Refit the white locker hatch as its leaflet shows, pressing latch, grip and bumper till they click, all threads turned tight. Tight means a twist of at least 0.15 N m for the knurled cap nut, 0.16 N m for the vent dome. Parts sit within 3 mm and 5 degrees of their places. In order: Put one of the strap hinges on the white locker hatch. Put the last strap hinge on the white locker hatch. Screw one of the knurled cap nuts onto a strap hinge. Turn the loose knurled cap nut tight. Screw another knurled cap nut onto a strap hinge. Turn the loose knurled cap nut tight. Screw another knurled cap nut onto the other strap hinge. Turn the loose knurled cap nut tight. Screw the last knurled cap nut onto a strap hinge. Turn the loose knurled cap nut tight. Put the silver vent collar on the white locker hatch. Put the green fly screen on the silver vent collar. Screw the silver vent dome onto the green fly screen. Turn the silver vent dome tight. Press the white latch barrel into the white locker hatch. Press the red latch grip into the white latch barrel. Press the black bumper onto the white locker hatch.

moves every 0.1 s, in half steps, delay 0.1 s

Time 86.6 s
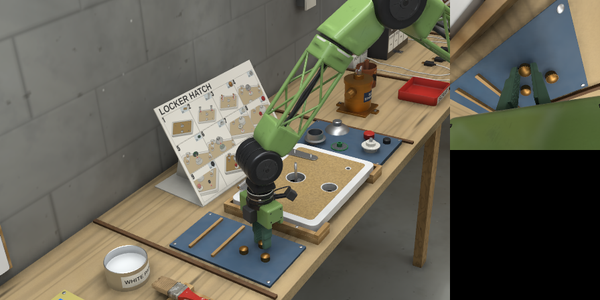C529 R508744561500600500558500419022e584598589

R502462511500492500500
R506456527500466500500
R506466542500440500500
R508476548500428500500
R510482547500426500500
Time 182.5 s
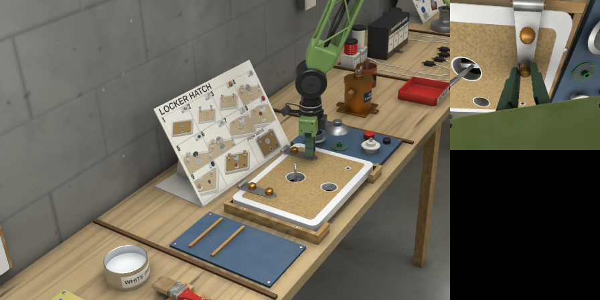C529 R548734652500600500539500592021e604569647

R500500500500582500500
R499500498500582500500
R499500498500584500500
R499500498498582501500
R499500498498582501500
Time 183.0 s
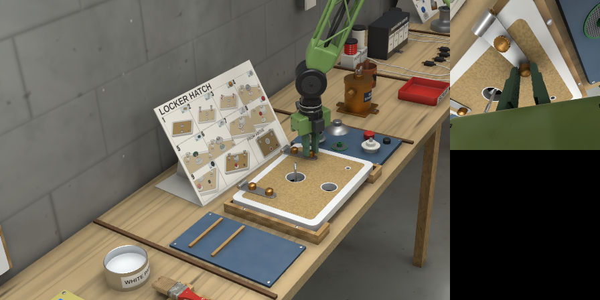C529 R548734652500600500592500539021e604569647

R499500498500582500500
R499500498500580500500
R499500498498580501500
R497500499498580501500
R497500499500580500500
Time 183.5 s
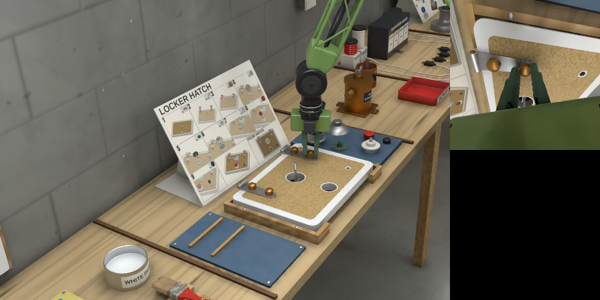C529 R548734652500600500594500465021e604569647

R497500499500580500500
R497500499500582500500
R498500501498582501500
R498500501499580503500
R498500501501580502500
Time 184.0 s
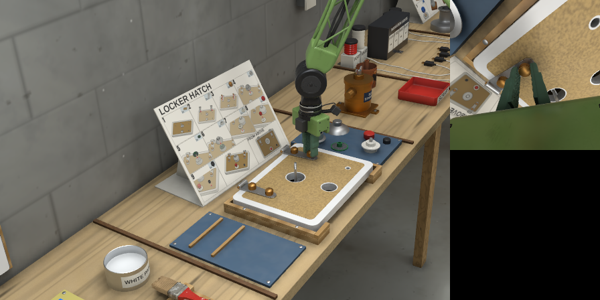C529 R548734652499600500544500410021e604569647

R499500498500580500500
R499500498500580500500
R500500500500580500500
R498500501498580501500
R500500500500582500500
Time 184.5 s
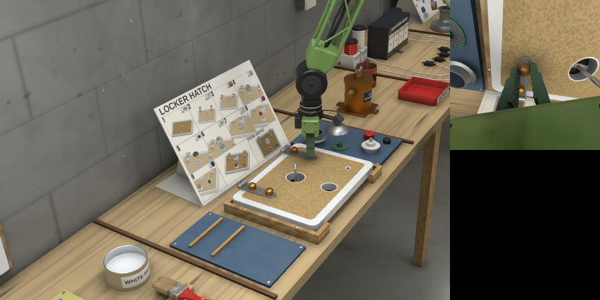C529 R548734652499600500471500404021e604569647

R500500500500582500500
R499500498498580501500
R499500498498580501500
R500500500500580500500
R500500500500580500500
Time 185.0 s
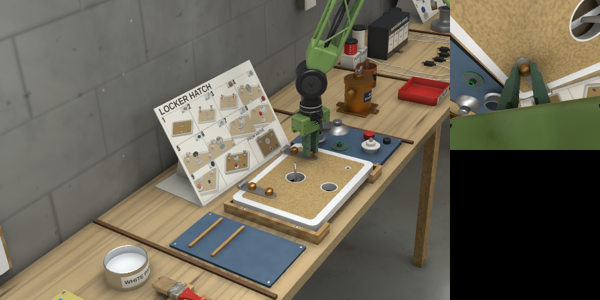C529 R548734652500600501413500451021e604569647

R499500498500580500500
R499500498500582500500
R499500498498582501500
R497500499498580501500
R498500501500580500500
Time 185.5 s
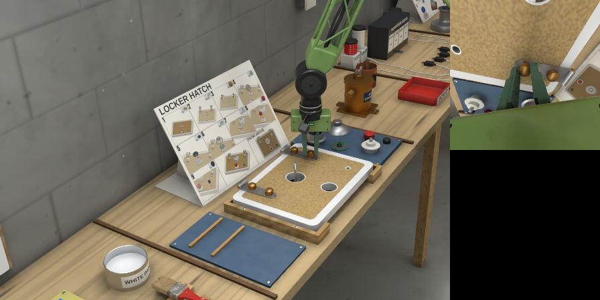C529 R548734652500600500403500524021e603569647

R497500499501580502500
R497500499501582502500
R499500498500582500500
R497500499500582500500
R497500499500584500500
